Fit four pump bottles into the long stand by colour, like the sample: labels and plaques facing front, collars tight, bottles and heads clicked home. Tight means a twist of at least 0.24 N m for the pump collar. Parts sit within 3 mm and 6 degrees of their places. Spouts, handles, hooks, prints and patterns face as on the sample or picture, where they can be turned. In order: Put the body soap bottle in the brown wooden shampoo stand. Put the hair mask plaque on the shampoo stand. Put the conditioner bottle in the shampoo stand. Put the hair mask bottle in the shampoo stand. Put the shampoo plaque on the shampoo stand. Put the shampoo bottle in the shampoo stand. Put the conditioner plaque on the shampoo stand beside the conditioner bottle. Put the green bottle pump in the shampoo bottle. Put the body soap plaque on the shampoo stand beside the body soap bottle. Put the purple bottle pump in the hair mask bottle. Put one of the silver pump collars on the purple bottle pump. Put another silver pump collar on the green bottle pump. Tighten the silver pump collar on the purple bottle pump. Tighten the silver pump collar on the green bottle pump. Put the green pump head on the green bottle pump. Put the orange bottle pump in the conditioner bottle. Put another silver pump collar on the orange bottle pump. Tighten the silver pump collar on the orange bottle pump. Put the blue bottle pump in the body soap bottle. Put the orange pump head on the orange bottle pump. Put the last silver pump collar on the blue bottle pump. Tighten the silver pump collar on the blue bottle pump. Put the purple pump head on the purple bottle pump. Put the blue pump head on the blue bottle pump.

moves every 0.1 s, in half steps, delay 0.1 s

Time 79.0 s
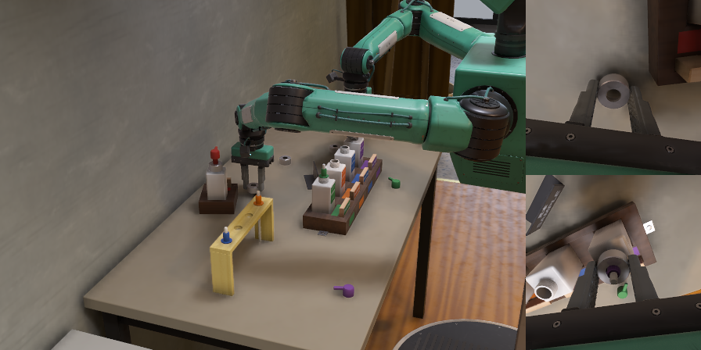C525 R560684708500600500566500575035e614616783 L488711682501600501407500536035e512622598

R503510499498614499500e501494498 L527414476498470499500e508434468
R503510499500616500500e500494500 L537408465500458500500e510430456
R503510499500616500500e500494500 L545410459500450500500
R503510499500616500500e500494500 L551416452501444498500
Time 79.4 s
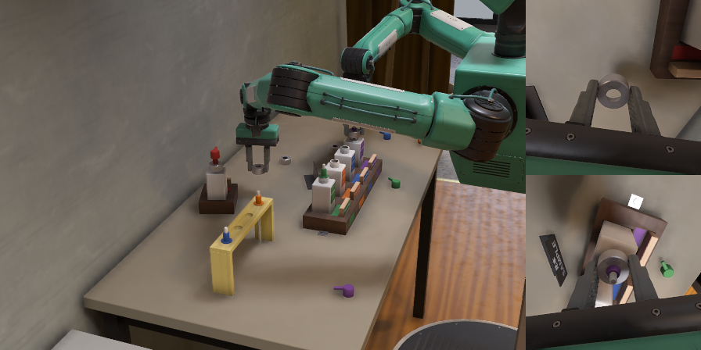C525 R560684708500600500600500503035e614614782 L493694677500600501401500516035e513609590

R503510499500616500500e500496500 L554418452499440497500
R503508499500616500500e499492497 L557420449499436497500
R503508499500616500500e499490497 L558424447498436499500
R503508499500616500500e502492501 L563432443500432500500
